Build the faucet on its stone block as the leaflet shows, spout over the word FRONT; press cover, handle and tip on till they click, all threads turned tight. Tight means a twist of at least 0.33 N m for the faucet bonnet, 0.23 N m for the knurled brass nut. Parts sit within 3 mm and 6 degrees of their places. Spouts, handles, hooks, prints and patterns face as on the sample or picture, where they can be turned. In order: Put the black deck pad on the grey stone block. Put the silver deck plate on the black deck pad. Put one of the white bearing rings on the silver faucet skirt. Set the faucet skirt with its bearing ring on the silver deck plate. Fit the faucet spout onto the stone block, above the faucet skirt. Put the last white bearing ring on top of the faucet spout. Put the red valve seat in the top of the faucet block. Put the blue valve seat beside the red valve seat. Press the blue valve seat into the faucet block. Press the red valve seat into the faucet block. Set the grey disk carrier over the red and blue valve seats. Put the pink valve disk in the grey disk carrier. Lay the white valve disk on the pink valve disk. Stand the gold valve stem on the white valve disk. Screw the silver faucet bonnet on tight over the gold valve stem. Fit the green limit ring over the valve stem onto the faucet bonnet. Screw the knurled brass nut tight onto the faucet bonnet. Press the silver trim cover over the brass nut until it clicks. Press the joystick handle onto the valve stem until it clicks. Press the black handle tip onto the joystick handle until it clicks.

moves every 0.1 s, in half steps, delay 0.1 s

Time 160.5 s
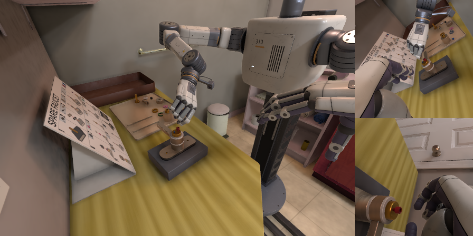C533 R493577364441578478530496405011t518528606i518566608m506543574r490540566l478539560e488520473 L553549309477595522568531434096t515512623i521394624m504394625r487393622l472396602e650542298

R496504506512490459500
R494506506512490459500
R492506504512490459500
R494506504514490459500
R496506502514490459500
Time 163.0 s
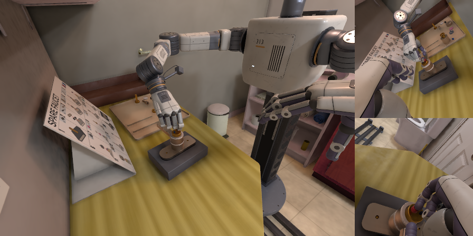C533 R493584366510599496543492410011t518528606i518565605m506543574r490540566l478539560e488531468 L553549309477595522568531434096t515512623i521394624m504394625r487393622l472396602e650542298

R498470502i499503505e500476502 Le500502500
R500464500i499502502e502476502
R502472500i500499498e500484502 Le500508500
hold
hold
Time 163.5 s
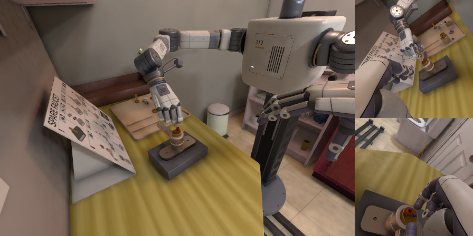C533 R493578366510599497543493410012t518528606i517567609m506543574r490540566l478539560e488526468 L553549309477595522568531434096t515512623i521394624m504394625r487393622l472396602e650543298

Ri500499499
hold
R498502508500492500500t500501500i501498499
R499508522500476500500t500504499i501496498m500500499r500500498l501500498
R499512536500462500500t500501500i500499500m500500501r500500499l501500500
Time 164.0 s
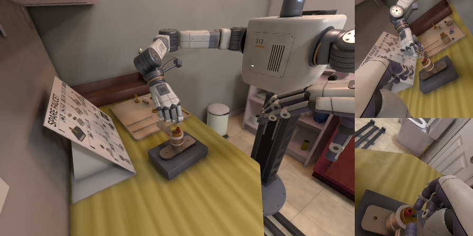C533 R493579367510599498546493411011t518529606i518565607m506543574r490540566l478539560e488526468 L553549309477595522568531434096t515512623i521394624m504394625r487393622l472396602e650543298

R498516540500456500500t500503499i500497499m500500499r500500499l500500499
R498516542502456502500t500499500i500500501m500500501r500500501l500500501
R498518540502456502500t500503499i500497499m500500499r500500499l500500499e500510494
R500516542502456502500t500499501i500501501m500500501r500500501l500500501
R500516542502456500500
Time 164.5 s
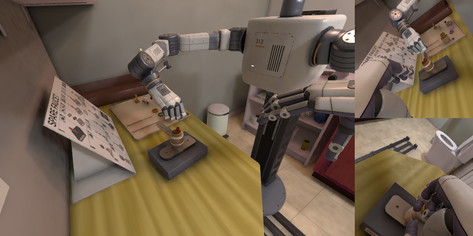C533 R493583378509600502576494436006t518532605i518562607m507543573r490540565l479539559e488532468 L553549309477595522568531434096t515512623i521394624m504394625r487393622l472396602e650543298

R500516542502456500500
R498516540500454500500
R498516542500454502500
R498518542502456502500e502504494
R500516542502456502500e500498494
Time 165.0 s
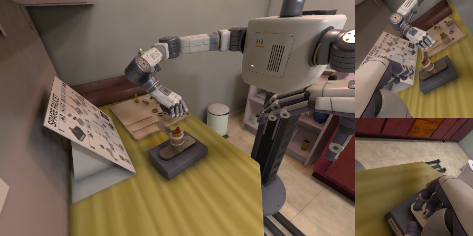C533 R492586387507600505593495464008t518530606i518563608m507543574r490540566l478539560e488534467 L553549309478595522568531434096t515512623i521394624m504394625r487393622l472396602e650543298

R500516542502456502500e500498494 Le500500500
R500516542500454500500e500504494
R498514542500456500500
R498520544500456502500
R500516542500456502500
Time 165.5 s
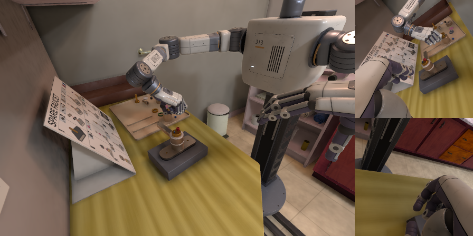C533 R492590397504600507600496500008t518530606i518563608m507543574r490540566l478539560e488535466 L553549309478595522568531434096t515512623i521394624m504394625r487393622l472396602e650543298

R500516542502456502500
R500516542502456500500
R498516542500456500500e500496510
R498516542500456502500e498494510 Le500494500
R498516544500454502500e499484512
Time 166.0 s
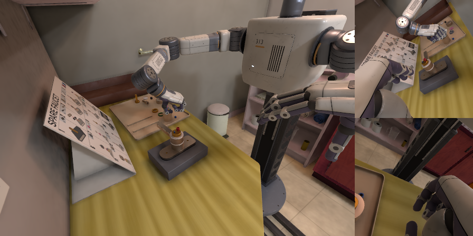C533 R491594408500600507592497540008t518530606i518563608m507543574r490540566l478539560e488535468 L553549309477595522568531434096t515512623i521394624m504394625r487393622l472396602e650541298

R500518544500454502500e496478510
R498514542500456500500e499470512
R500516542500456500500e499466512 Le500500500
R500516544500456500500e499478512
R500516542500456502500e499486518 Le500500500
